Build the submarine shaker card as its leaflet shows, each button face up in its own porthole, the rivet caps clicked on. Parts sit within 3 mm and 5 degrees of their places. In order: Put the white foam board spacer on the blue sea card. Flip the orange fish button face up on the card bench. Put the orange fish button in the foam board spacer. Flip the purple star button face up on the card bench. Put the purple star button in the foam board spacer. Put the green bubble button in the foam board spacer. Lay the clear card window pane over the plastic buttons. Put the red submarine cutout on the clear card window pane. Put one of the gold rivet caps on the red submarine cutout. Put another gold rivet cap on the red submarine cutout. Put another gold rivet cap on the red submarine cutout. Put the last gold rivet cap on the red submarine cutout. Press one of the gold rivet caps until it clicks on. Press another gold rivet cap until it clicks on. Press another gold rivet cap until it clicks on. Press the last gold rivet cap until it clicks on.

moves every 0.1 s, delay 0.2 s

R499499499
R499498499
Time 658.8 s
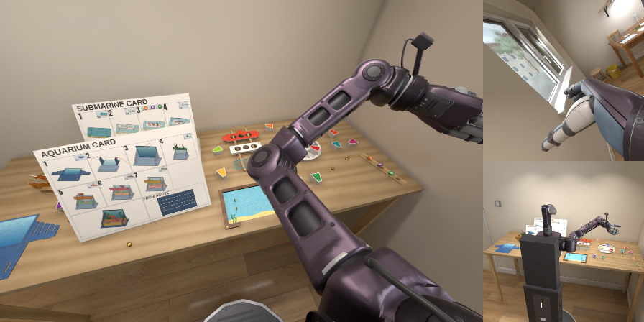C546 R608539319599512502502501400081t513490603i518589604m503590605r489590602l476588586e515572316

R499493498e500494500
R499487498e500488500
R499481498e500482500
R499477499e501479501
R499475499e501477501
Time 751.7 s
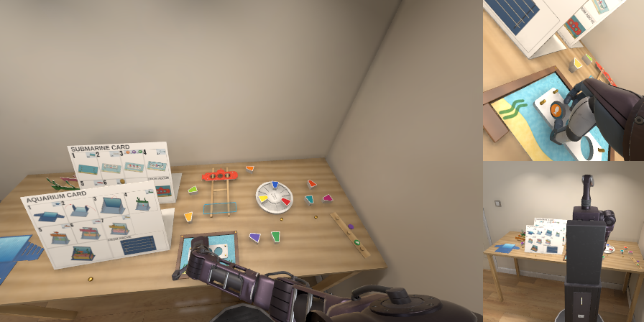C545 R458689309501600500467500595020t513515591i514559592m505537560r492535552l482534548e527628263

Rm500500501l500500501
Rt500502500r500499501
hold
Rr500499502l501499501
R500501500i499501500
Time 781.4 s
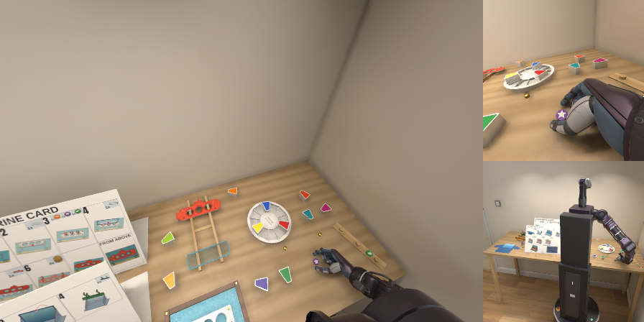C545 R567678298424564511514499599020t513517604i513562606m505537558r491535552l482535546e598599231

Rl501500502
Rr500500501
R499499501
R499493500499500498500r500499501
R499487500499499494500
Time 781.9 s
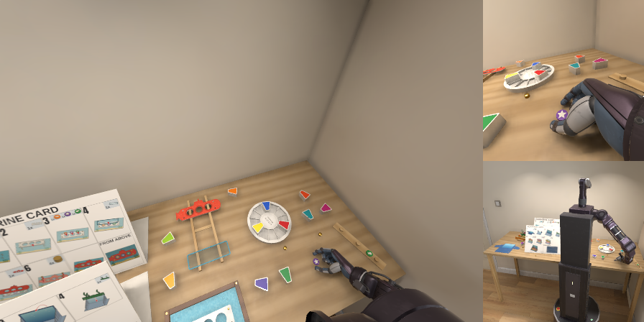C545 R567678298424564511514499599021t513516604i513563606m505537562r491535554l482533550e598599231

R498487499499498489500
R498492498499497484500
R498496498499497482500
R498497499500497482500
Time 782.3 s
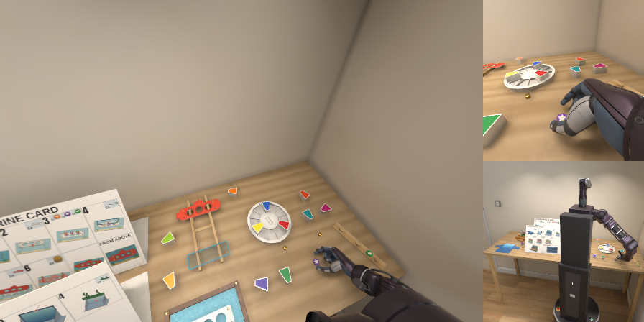C545 R567674298432572509512499599021t513516604i513563606m505537562r491534555l482533550e601594230

R498497499499497482500
R498497498499497481500
R497497498499497481500
R497497498499497482500
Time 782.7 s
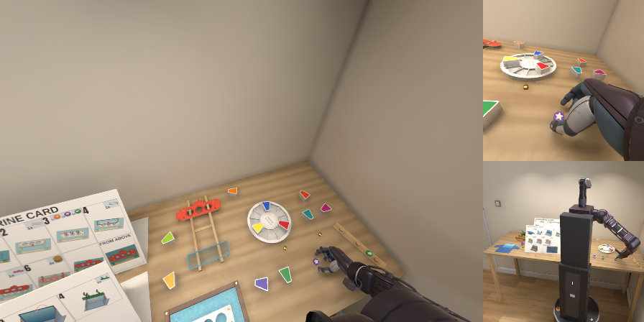C545 R567673297453588505507498600021t513516604i513563606m505537562r491534555l482533550e604588229

R497498498499497482500
R497498498499497482500e504495513
R498498499499497483500
R499498499499497484500
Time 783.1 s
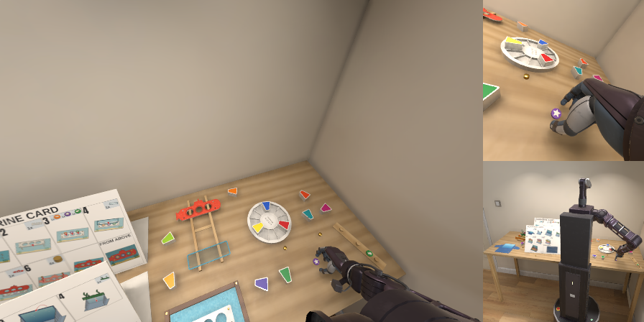C545 R567672296477597503503498600021t513516604i513563606m505537562r491534555l482533550e606585231

R498499499499498487500
R498498499499499491500
hold
hold
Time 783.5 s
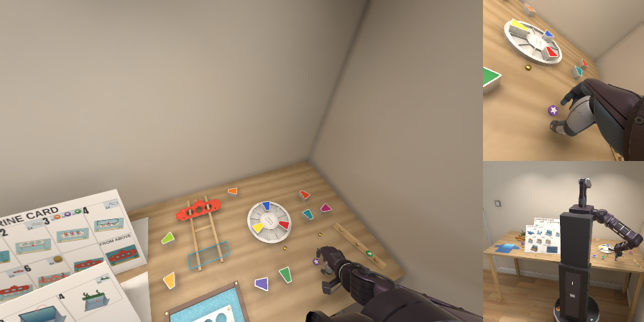C545 R568672295498600501499499600021t513516604i513563606m505537562r491534555l482533550e607585236

hold
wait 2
R498501501
hold
hold
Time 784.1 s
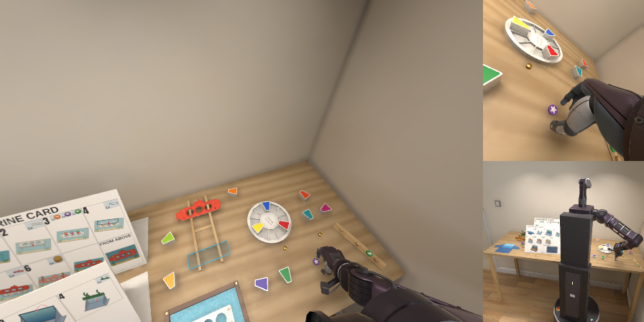C545 R568672295500600500499500600021t513516604i513563606m505537562r491534555l482533550e607585236

hold
Rt500499500i500501500
Rt500494501i499508501
Rt500484501i499517500
Rt500478500i500522499
Rt500480498i500518497
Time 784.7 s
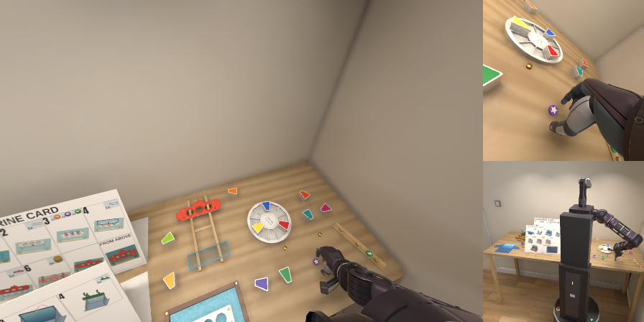C545 R568672295499600500499500600027t513513605i513568606m505537562r491534555l482533550e607586236

hold
hold
hold
hold
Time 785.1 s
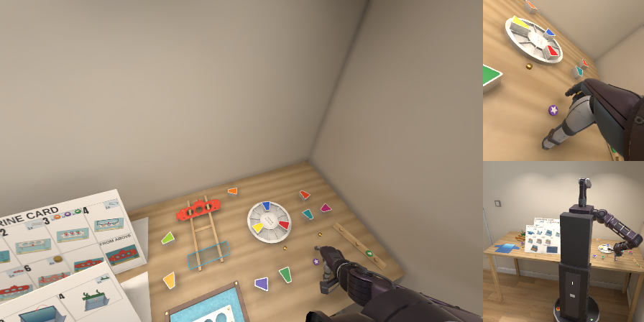C545 R568672295499600500499500600059t513491604i512589604m505537562r491534555l482533550e607586236

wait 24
R499502500500502500500t500507501i500492500
R499505499500505500500t500511498i500483492
R499508499t500513493i500483487
R498509499500502500500t500512488i501489489
R498506500t500511489i501490495
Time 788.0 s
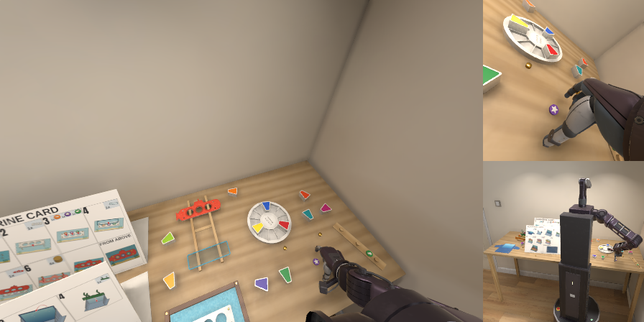C545 R568673295499600500502500600049t513496604i512579603m505537562r491534555l482533550e606587235

Rt501511493i501494499
Rt501510497i501495500
Rt500501499i501496499
Rt500501499i501494498m500500498r500500498l500500498
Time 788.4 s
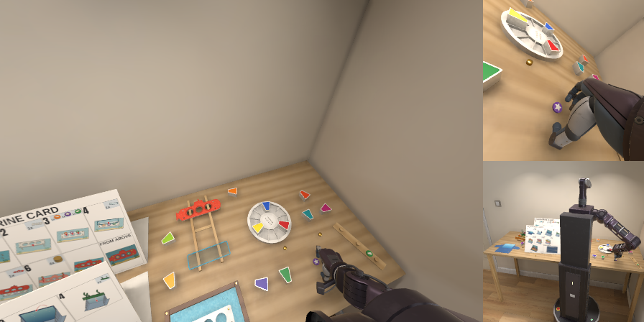C545 R567676294499600500504500600026t513512592i513564592m505537562r491534555l482533550e605590234

Rt500501500i500499500m500500501r500500501l500499500
Rt500503500m500500501r500500501l500500501
Rt500501500i500500501r500500501l500500501
Rt500501500i499501500
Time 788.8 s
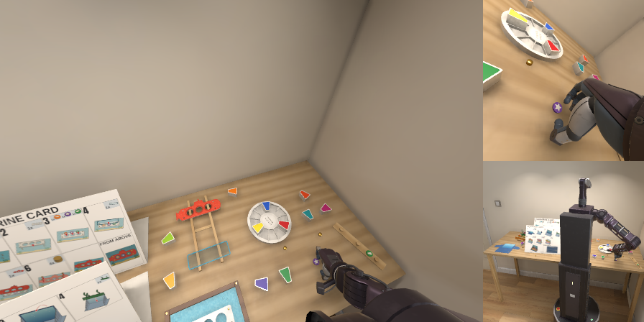C545 R567676294499600500504500600019t514516590i514559591m505537561r491534554l482533549e605590234

hold
R499501501
R500506508
R501512514
R501515513
R500514506
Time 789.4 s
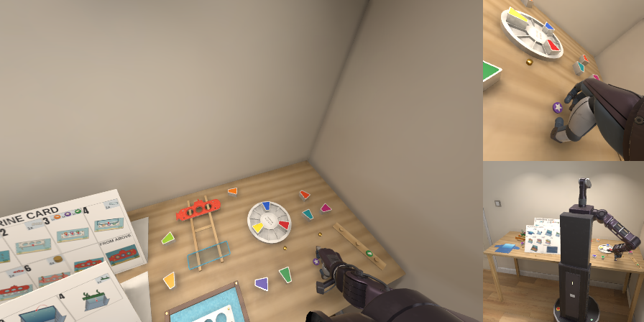C545 R567677296499600500504500600019t514518591i514561591m505537562r491534556l482533550e604591235

R499508501
hold
Ri500500501
R499501500
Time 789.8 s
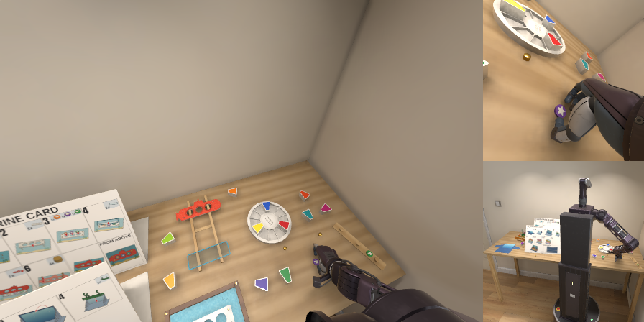C545 R568682299499600500504500600018t513518590i514561591m505537562r491534556l482533550e602595236

hold
hold
hold
R499502499
hold
Rt501500500
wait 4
R499501499t500501500
Ri500500502
hold
Rt500499500
Rt500499500
hold
hold
Rt500505500i500495500
hold
Ri500495500
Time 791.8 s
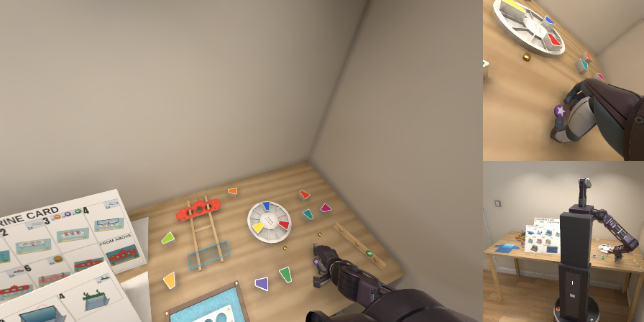C545 R568681299499600501504499600018t514518590i514561592m505537562r491534556l482533550e602595236

R499501499i500495500
Rt500501500i500495500
Rt500498500i501495500
Rt500499500i500500501
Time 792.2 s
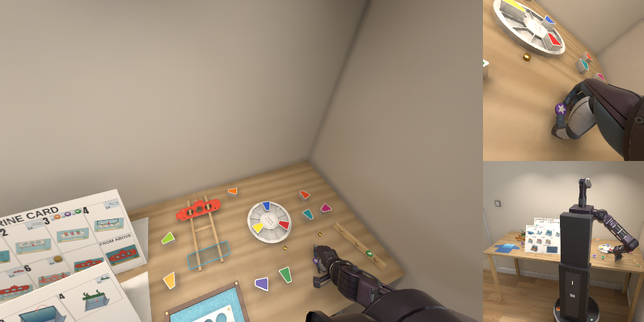C545 R568682299499600501504499600011t514523590i514555591m505537562r491534556l482533550e602595236

Rt500502499i500499499m500500499r500500499l500500499
Rt500505499i500498499m500500497r500500497l501500498
R499501500t501505499i501497499
Ri501496499m500500497l501500498
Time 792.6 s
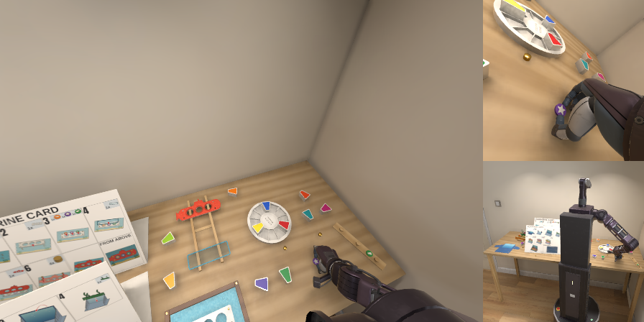C545 R568682299499600500504500600010t514522590i515553591m505537562r491534555l482533550e602595236

R499502500m500500497r500500498l501500498
Ri500496499r500500498
R498501500m500500497r500500498l500500498
hold
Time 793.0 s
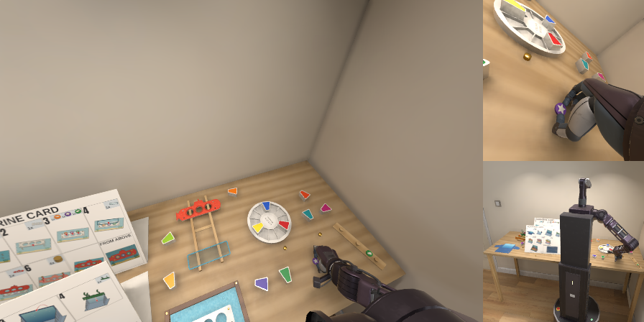C545 R568682299499600500504500600009t514524590i515553591m505537558r492534552l483533548e602595236

Rm500500498r500501498l500500498
hold
hold
R499497500
R498493500m500500499r500501499l500501500
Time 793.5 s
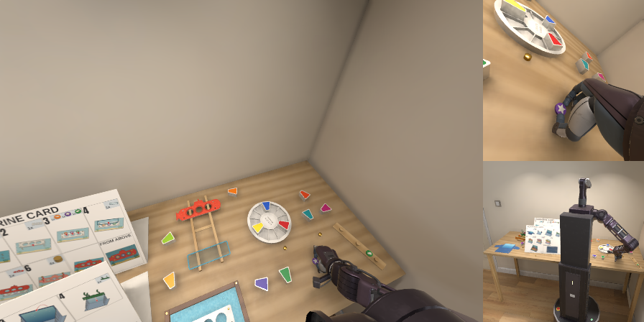C545 R568682299499600500504500600008t514524590i515553591m505537555r492534550l482533545e602595236

R492484497500499499500
R483478493500496499500t500502499i500497499m500500501l500501500
R470480487500492500500r500500501l500501501
R459488482500488500500m500500502l500500501
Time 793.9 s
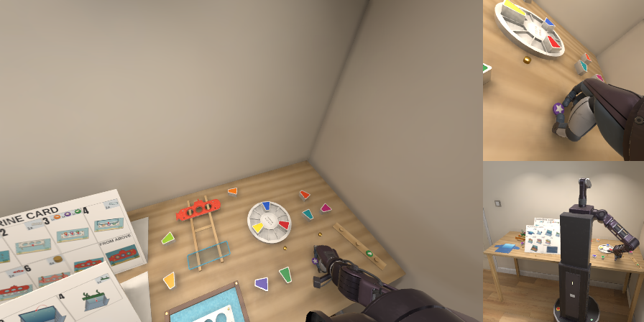C545 R567679298500600500503500600008t515524590i515552591m505537554r492535549l482533545e603593236

R451495478500486500500
R450499478500486500500e489517496
R449500477500486500500
R450500478499485500500
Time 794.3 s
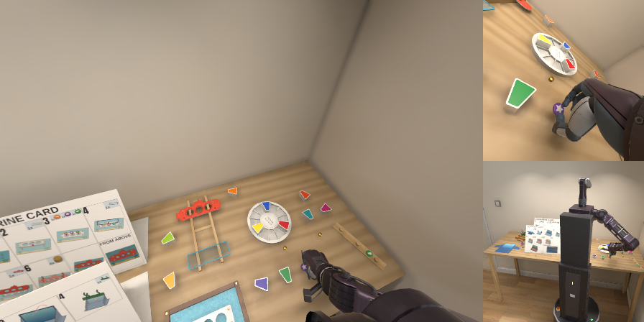C545 R552673291500600500488500599007t515524590i515552592m505537556r492535550l482534545e602594234

R450500478499485500500
R450500477500485500500
R450500477500486501500
R450500477499486501500
